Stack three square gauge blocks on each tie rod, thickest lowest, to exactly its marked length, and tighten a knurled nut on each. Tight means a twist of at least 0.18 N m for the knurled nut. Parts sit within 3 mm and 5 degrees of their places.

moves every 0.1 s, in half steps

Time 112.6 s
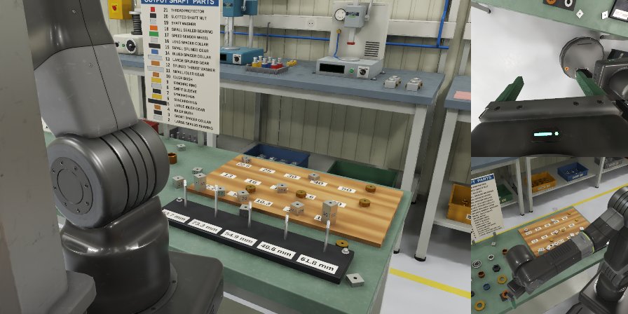C522 R376532440500600500597500475110e442445382

R502498500
B499500494
B497501481
B494503463
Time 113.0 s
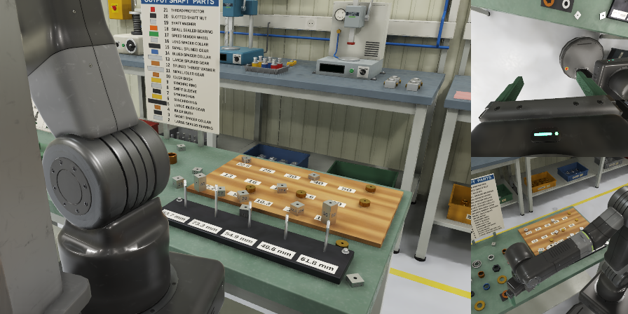C522 R379532443500600500596500471110e443445382

B492504448
B490505439
B490505438
B491504444
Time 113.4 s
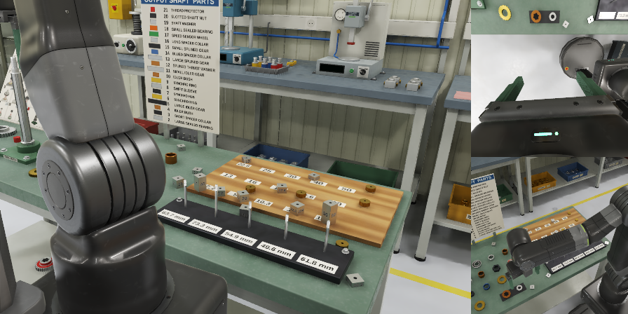C522 R392532452500600500589500455110e445445381

B494503457
R504500499 B497502475
hold
hold
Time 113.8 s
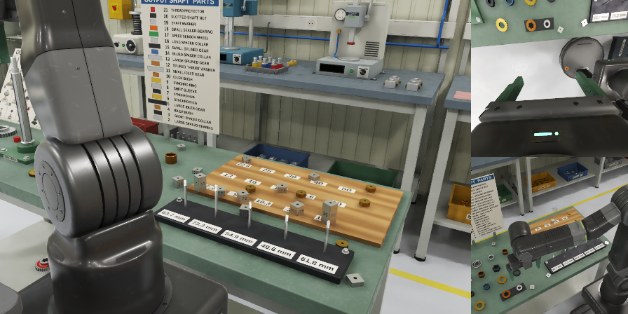C522 R398532455500600500586500450110e446445381

hold
hold
R502502500
R502514500e500516500
R502532500e500534500
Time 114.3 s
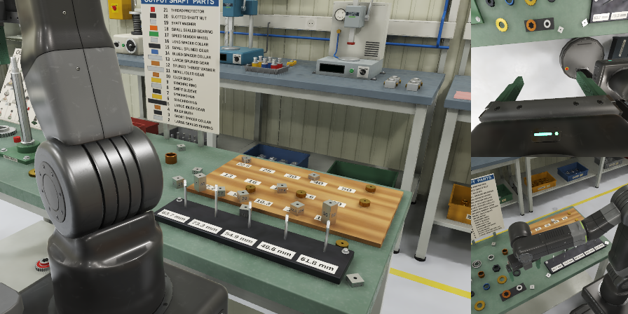C522 R398533455500600500586500450110e446446381

R501546498e500544500
R502550500e499544502
R502548500e499542502
R504544499e500542500
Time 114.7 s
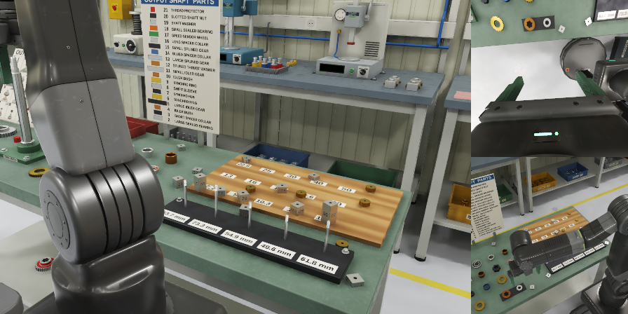C522 R398544455500600500586500450110e445455381

R503536497e501542498
R501524498e503538497
hold
R502500500
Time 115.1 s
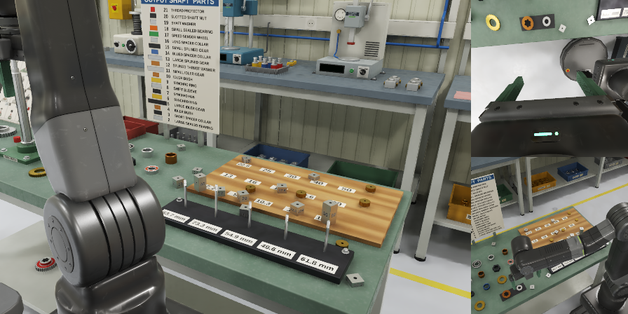C522 R398549455500600500586500450110e446463381

hold
hold
hold
R531504494
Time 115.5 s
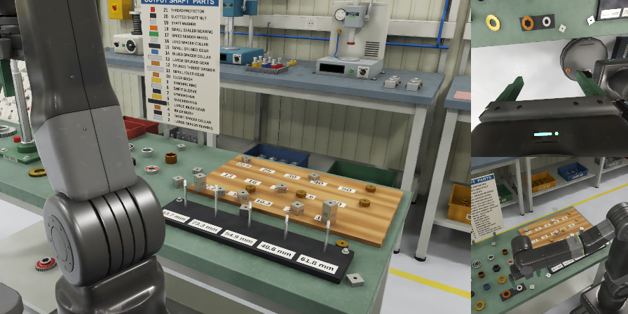C522 R398549455500600500586500450110e446462381

R565512489
R595516486
R607520483
R613522481
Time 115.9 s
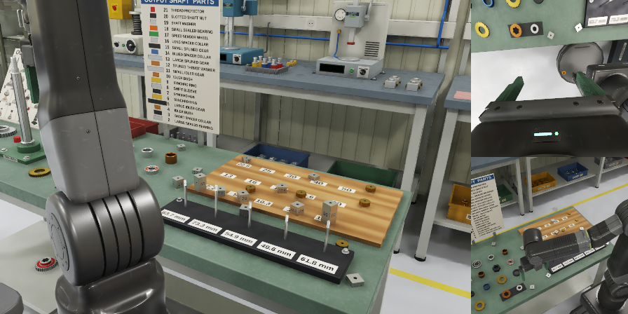C522 R415552452500600500586500450110e454460375

R613522483
R613522483
R613522483
R615520481
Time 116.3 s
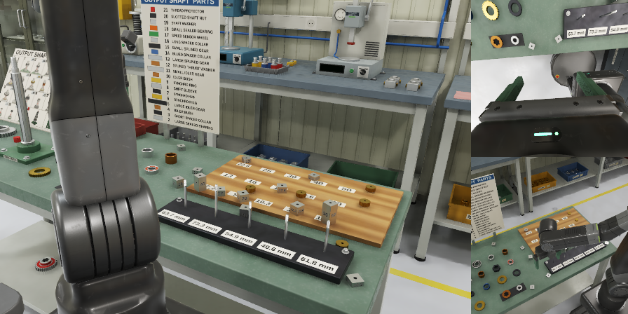C522 R439557449499600500586501450110e460460368

R615522481
R613522483500502498500
R613522483
R611520484
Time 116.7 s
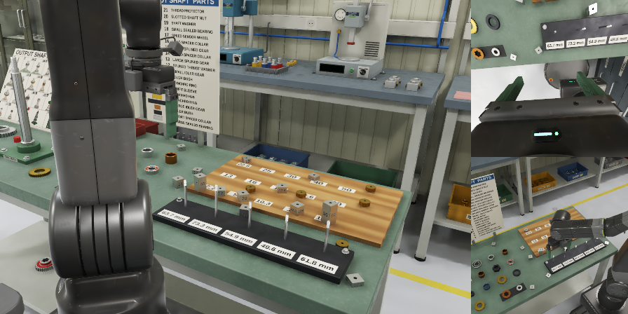C522 R463562445499600500586501449110e462459364

R603520484
R578514488
R548508494
R522504498
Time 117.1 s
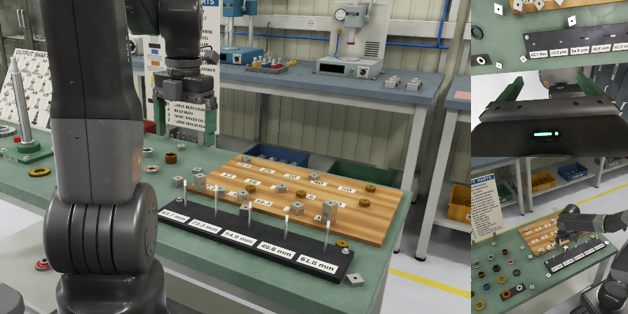C522 R480565443499600500586501449110e462459366

R508502500
hold
hold
hold
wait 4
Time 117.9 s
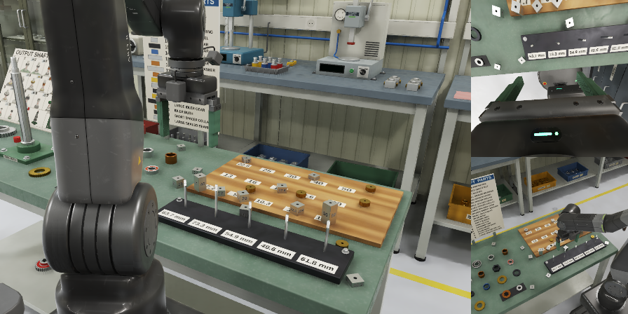C522 R481566443500600500586500449110e462459366

R528498489
R561496478
R587492469
R600492464498500500500
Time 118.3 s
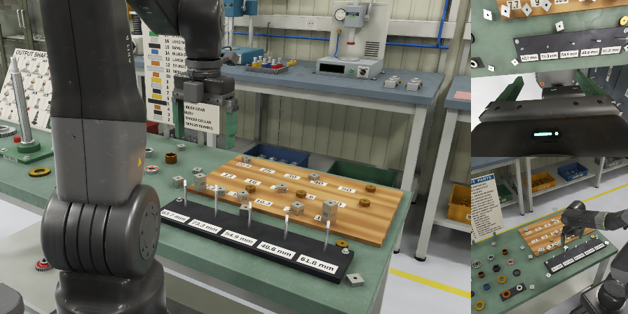C522 R492565439500600500586500449110e463459365

R606492463
R608492462498500500500
R608492462498500500500
R608492462
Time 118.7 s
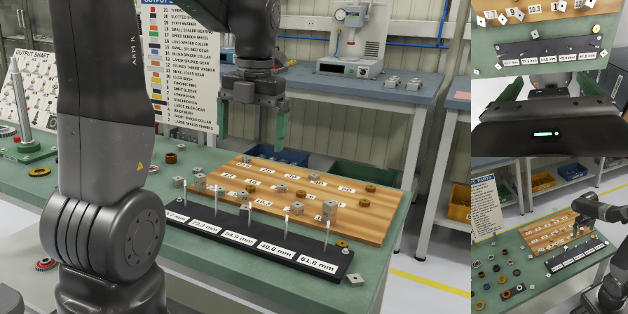C522 R515563431498600499586501449110e465460369

R608492462498500499500
R607490460496500499500
R606492463
R598494465
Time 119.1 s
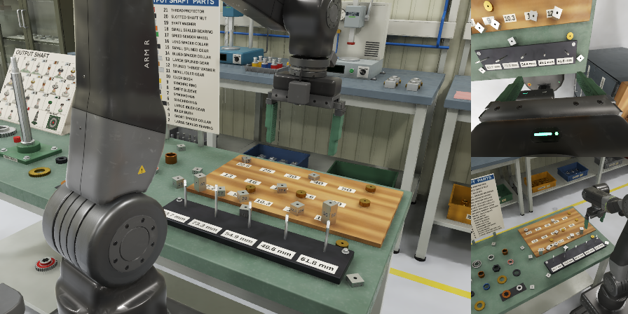C522 R537561423497600497586501449110e473461375

R572494473
R544496485
R519498493
R505498497
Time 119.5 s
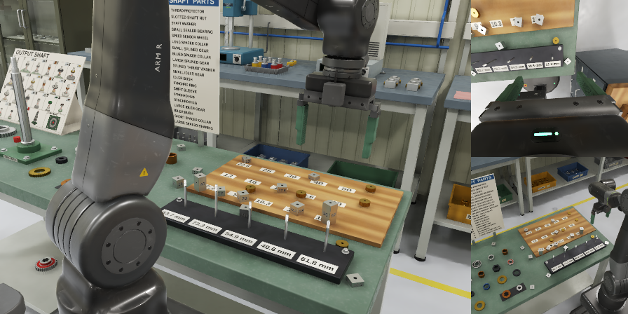C522 R548561420498600497586500449110e478462378

hold
hold
hold
hold
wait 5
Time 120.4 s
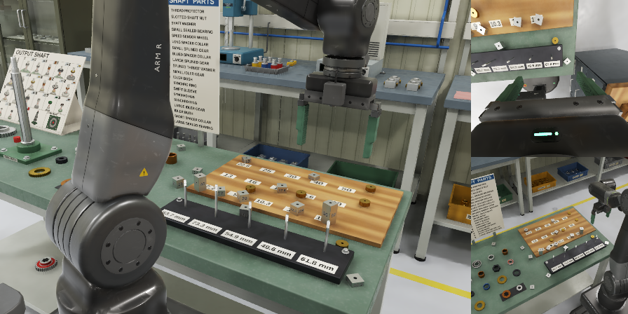C522 R548561420498600497586500449110e478462378

R513496526498500500500
R528492555
R541488578499500502500
R546486590499500502500
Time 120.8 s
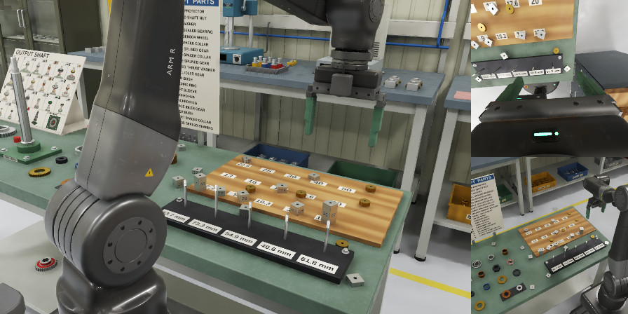C522 R555559432497600496586500449110e484464385

R551486596498500500500
R551486596498500500500
R549484595498500500500
R549484595498500500500
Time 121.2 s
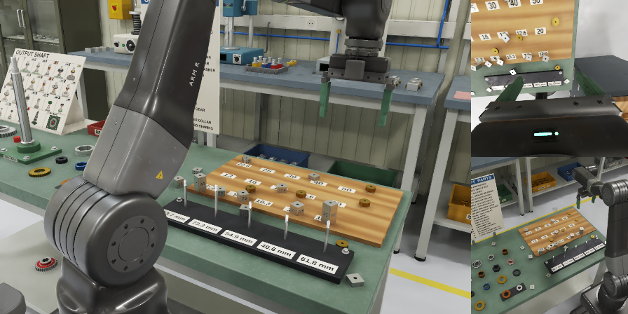C522 R566556453496600493586500449110e496472400

R549486595498500500500
R549486593
R548486591500500502500
R544486584499500502500
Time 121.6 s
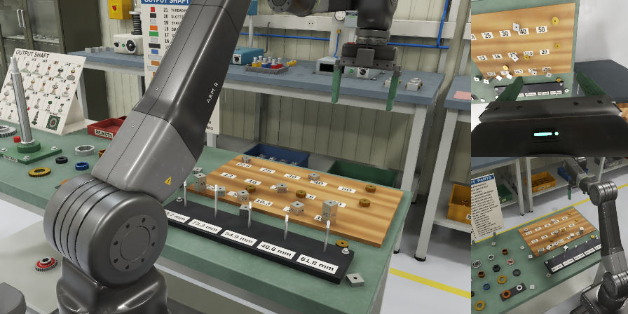C522 R577553473495600492586500449110e507485416

R532490562
R518492539
R508494515
hold
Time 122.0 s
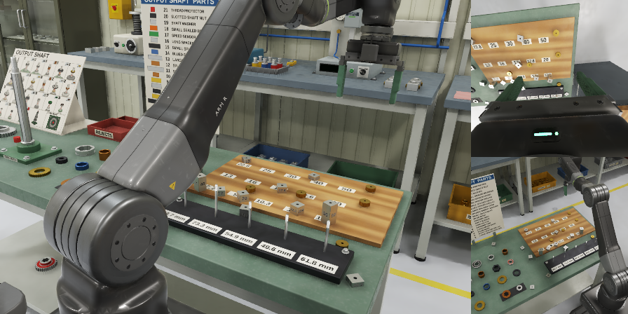C522 R581552480494599491586500449110e513495425

hold
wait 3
R498496499
hold
hold
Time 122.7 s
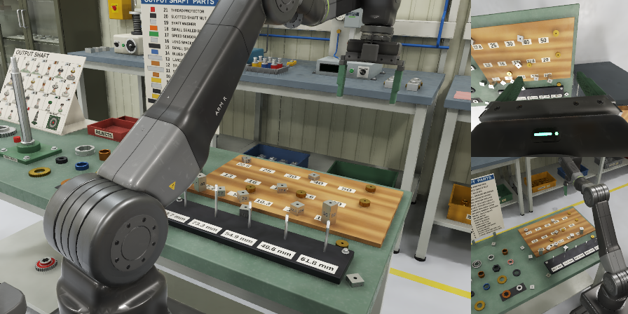C522 R581551480495599491586500449110e513495425

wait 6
R469502510
R440506524498500500500
R414510536
R404514543498500500500
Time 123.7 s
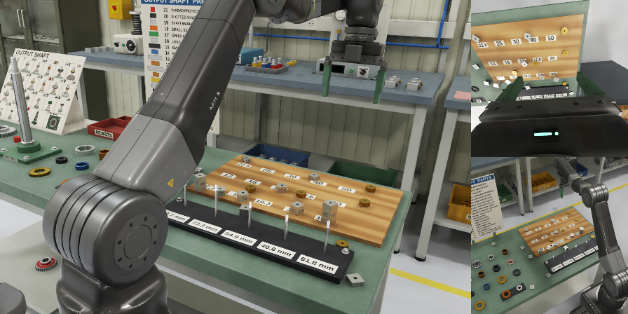C522 R570553485494599491586500449110e507491426

R398512545496500501500
R398512547
R398514547499500502500
R398514545499500502500
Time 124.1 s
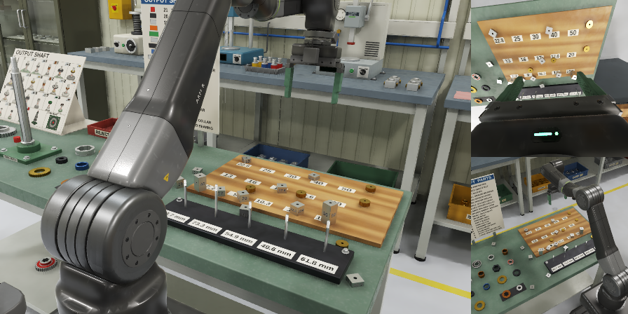C522 R548556495494599488586499449110e496488429

R398514545499500502500
R400514544499500502500
R402512544497498503500
R410512542
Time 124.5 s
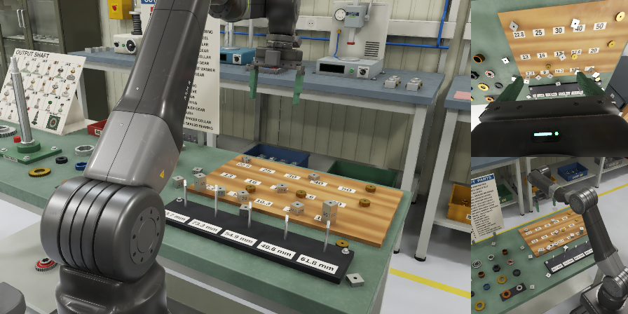C522 R527559505493599486586500449110e486488433

R431510530499500502500
R458506515
R483500504
hold
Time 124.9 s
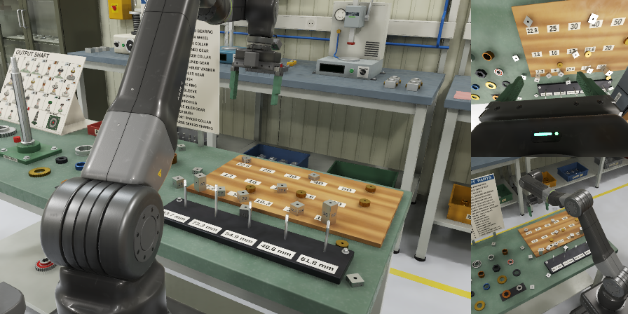C522 R517561510492599485586500449110e482489435

hold
R501498498
hold
hold
R501498498
hold
R501498498
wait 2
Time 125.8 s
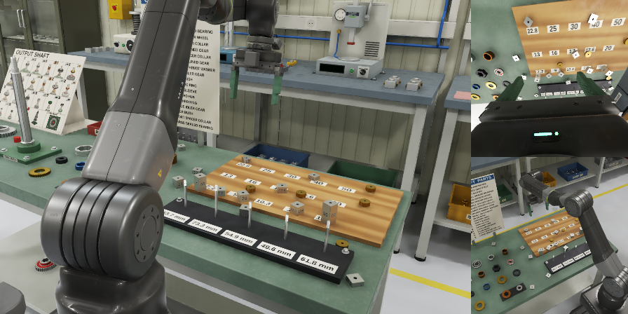C522 R517561510491599486586500449110e482489435

hold
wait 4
R486502470503500497500
R470504440507500496500
R455502414511500493500
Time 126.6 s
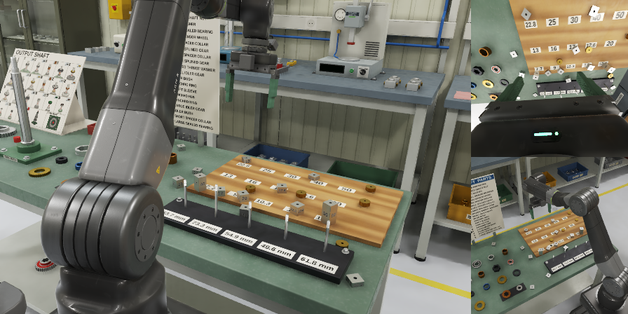C522 R513562502494599489586500449110e480483429

R451506405513500493500
R451508403513500493500
R454506409513500493500
R464504431509500496500
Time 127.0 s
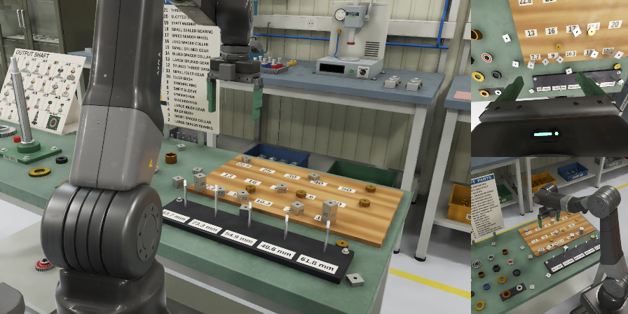C522 R503563482499600499586500449110e471469407

R478502456505500497500
R491502482
hold
hold
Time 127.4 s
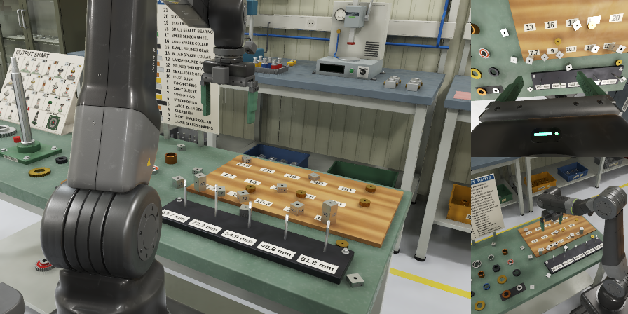C522 R501564479500600500586500449110e469466401

hold
hold
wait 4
R517492487500506500460
R539490476500512500460
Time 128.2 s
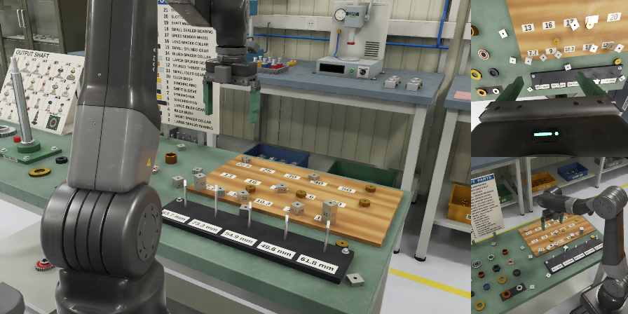C522 R503563477500600500585500447110e470466400

R563506463500514500460
R578530457500514500500
R585544453500516500460
R585548452500518500466
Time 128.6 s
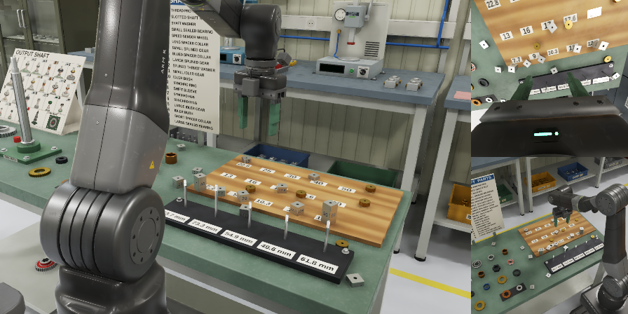C522 R520570469499600500578500438070e475467400

R585546453500518500500
R585546453500518498500
R585546453500518498500
R583548452500518498500
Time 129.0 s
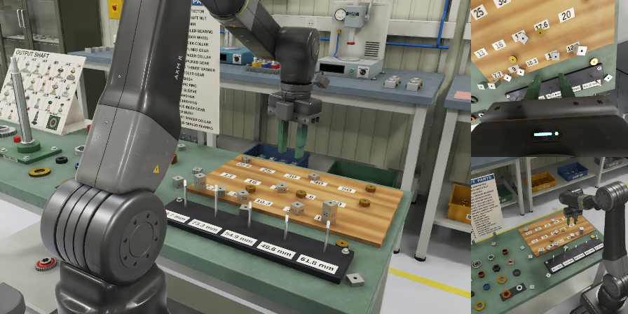C522 R538580459499600500569500428036e485469403

R583548454500518498500
R581548454500516498500
R574548458500514500500
R561546464502514500500
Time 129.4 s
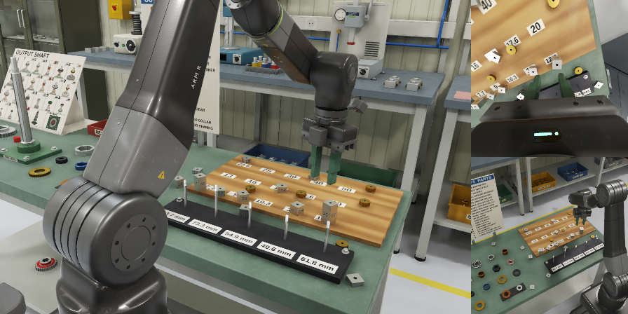C522 R555591450499600500560500420036e496474406

R538540478501510498500
R514528490500506498500
R501514498
hold
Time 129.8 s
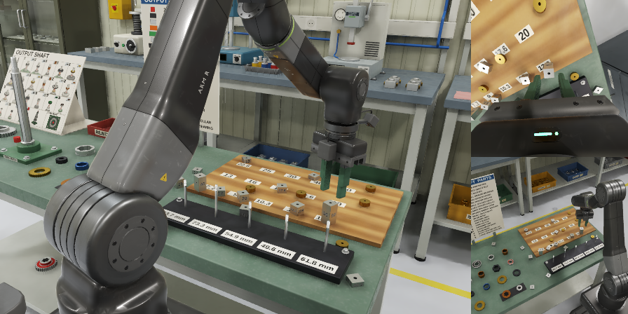C522 R559596448500600500557500418036e502477408

hold
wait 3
R498500500
R496500501
hold
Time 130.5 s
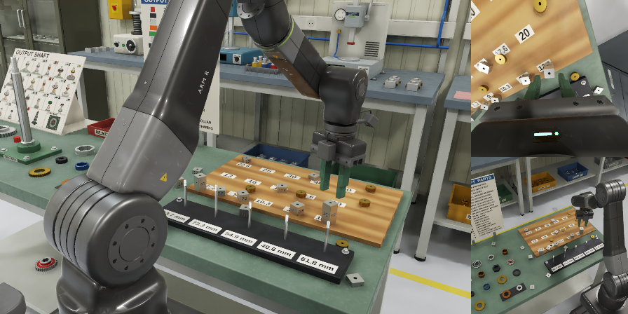C522 R559596448500600500557500418036e501477408

hold
hold
R500522500
R500542500
R498546499
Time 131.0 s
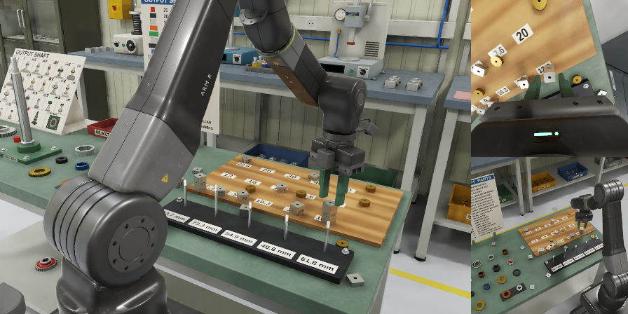C522 R559602448500600500557500418036e503479410

R498532499
R498518499
hold
hold
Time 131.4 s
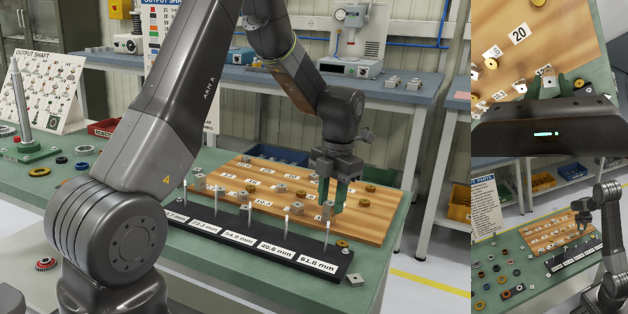C522 R559606448500600500557500418036e505481412

R498498499500502500464
hold
hold
R500498498
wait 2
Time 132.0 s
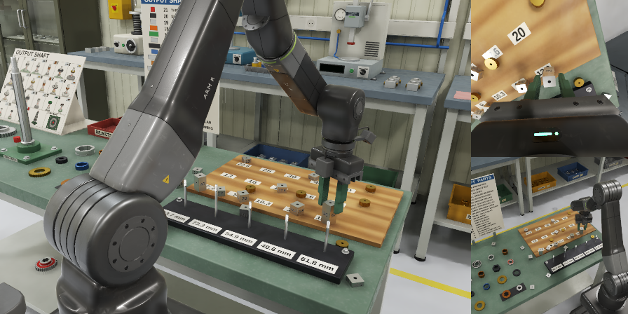C522 R559606448500600500556500417036e505481412

hold
hold
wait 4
R479476499500494500500
R457454501500488500500
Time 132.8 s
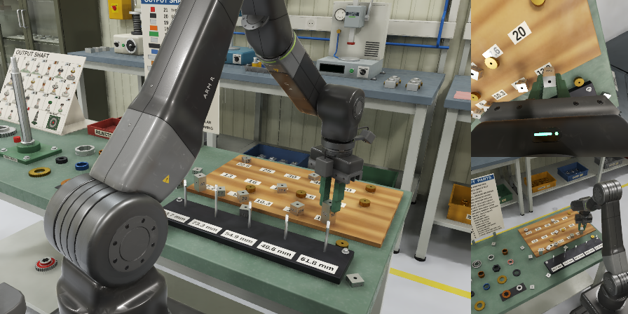C522 R557604448499600500557500418024e504480411

R426444502501484498500
R406450503500484500500
R393454502500482500500
R391458503500480500500
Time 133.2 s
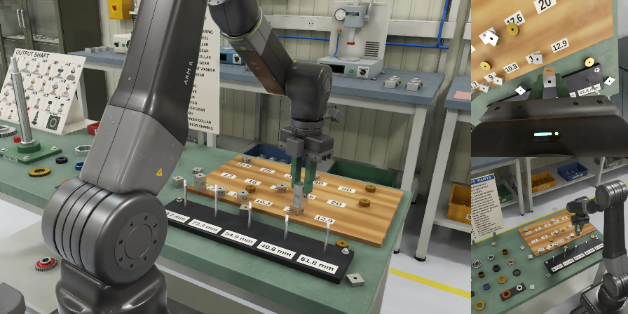C522 R539594449500600500567500426024e489471404

R389460503500478502500
R389460503500478502500
R391460503500480502500
R391460503500480500500
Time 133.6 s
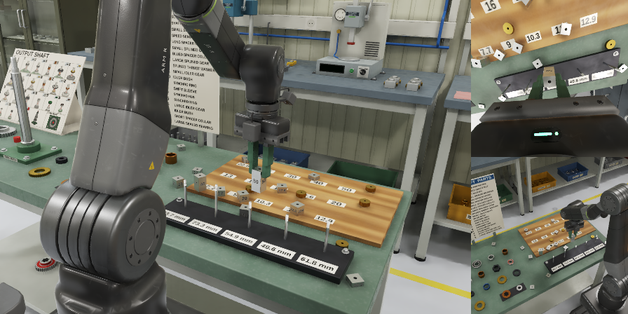C522 R516586450500600500578500437024e475465394

R396464504500480500500
R405472501500482502500
R436490502499486502500
R466506503499490502500
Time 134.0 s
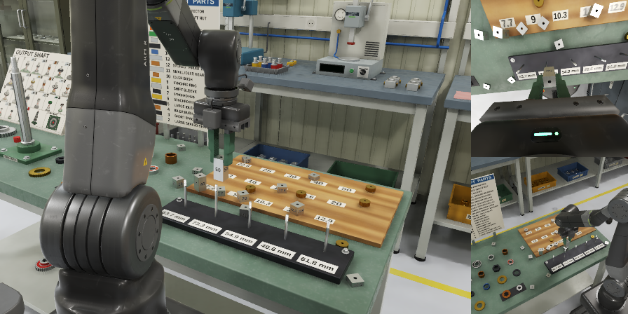C522 R497580450501600500585500448024e467462386

R488510501
hold
R500498498
hold
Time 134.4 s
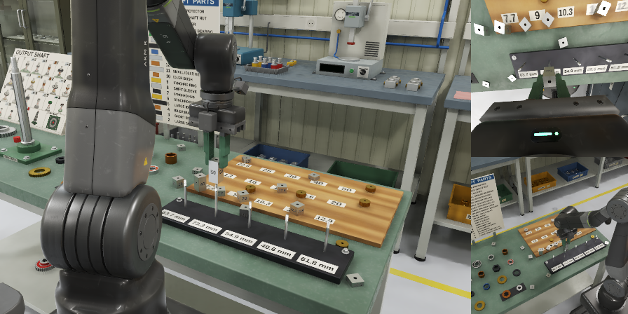C522 R495582450500600499586500449024e467462387

hold
R500502500
R500508500
R500512500
R500512498
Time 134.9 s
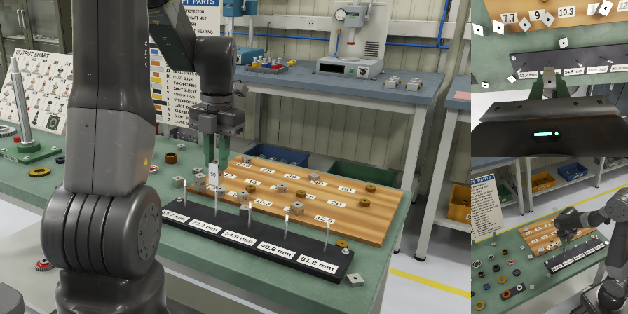C522 R495584451500600500586500449024e467463389

R500508498
hold
hold
hold
R500522498
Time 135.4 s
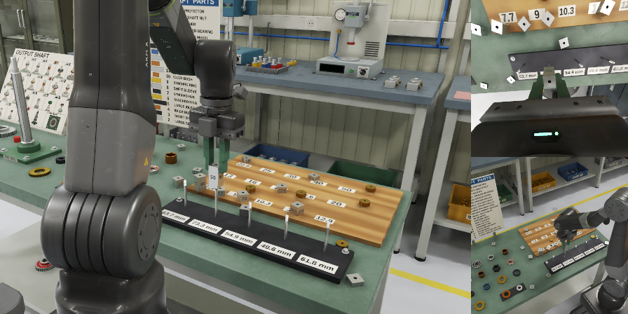C522 R495585451500600499586500449024e467463390

R500548498
R500558500
R500556500
R500556498
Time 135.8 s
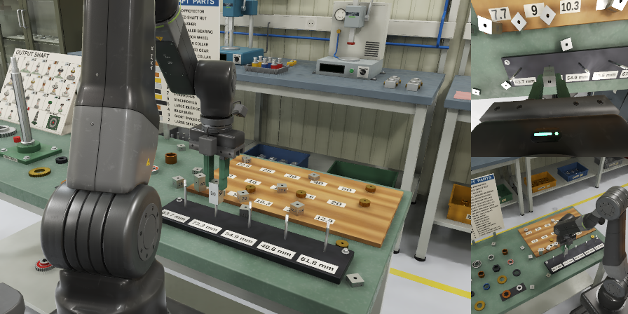C522 R495596451500600499586500449024e469466399

R500554498502500500500
R500536498
R500514498
hold
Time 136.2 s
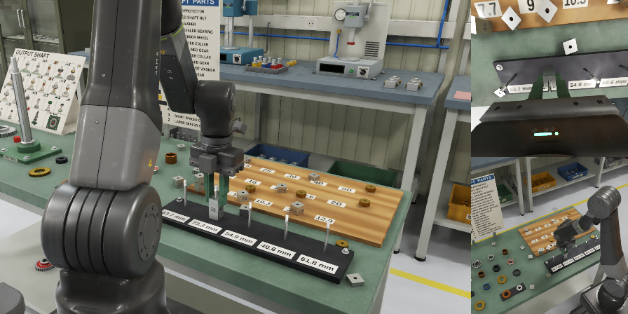C522 R495605451500600500586500449024e470469406

R500498498
hold
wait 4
R501500498
hold
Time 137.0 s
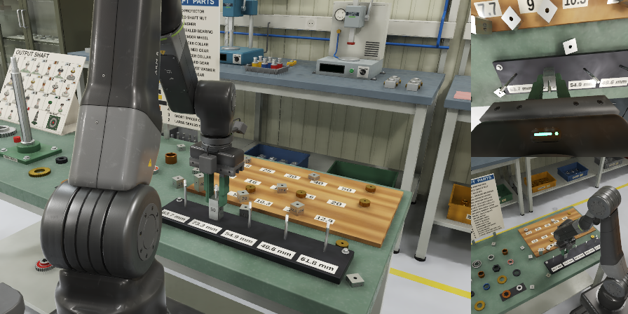C522 R495605450500600500586500449024e470469406

hold
hold
R500500498500500500515
R500500498500500500512
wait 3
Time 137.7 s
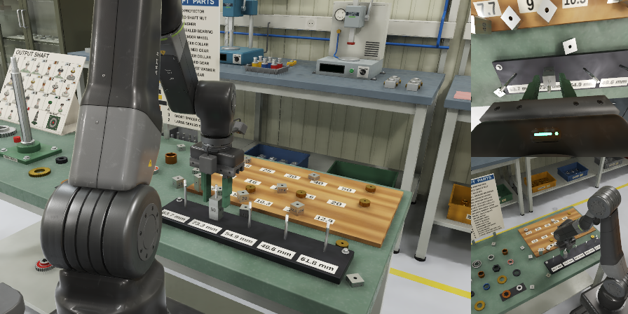C522 R495605450500600500586500449038e470469406

hold
hold
hold
R500470500
R499438502
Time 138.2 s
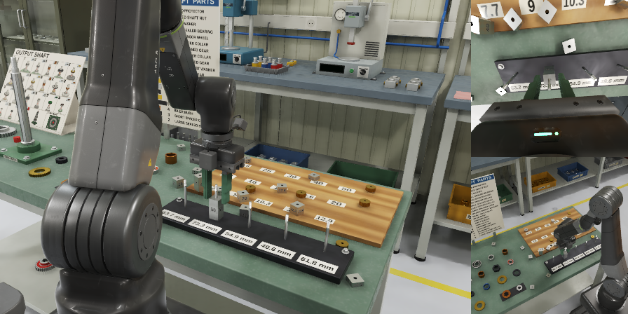C522 R495601451500600500586500449036e470468404

R493422520500506500500
R486428543500514500500
R477462572500524500500
R470498594500530500500
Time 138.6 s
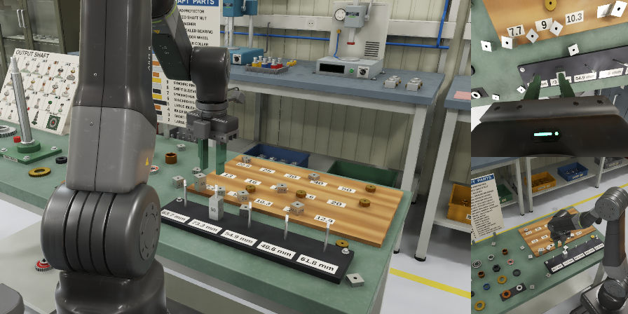C522 R491589462500600500579500439036e467465398

R467518605498534500500
R467520605500534500500
R469522597502532500500
R474524583502526500500
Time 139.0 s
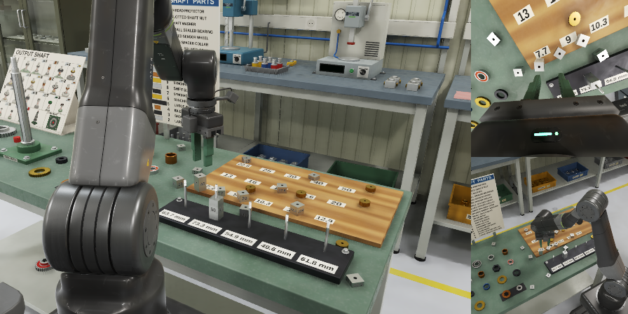C522 R485594484500600500562499422036e465473416

R485528547500516500500
R496528516
R500516500502500501500
hold
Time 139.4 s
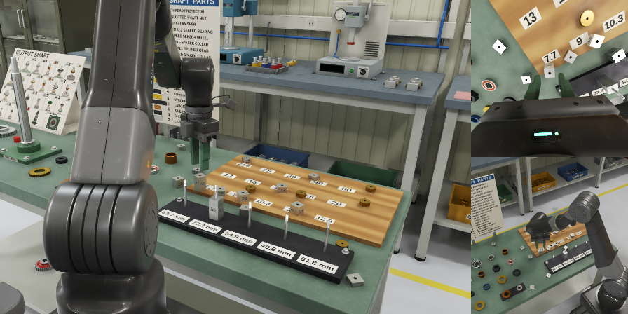C522 R483599488500600499558500419036e464477423

hold
hold
hold
R501522498500502500500
R501544498
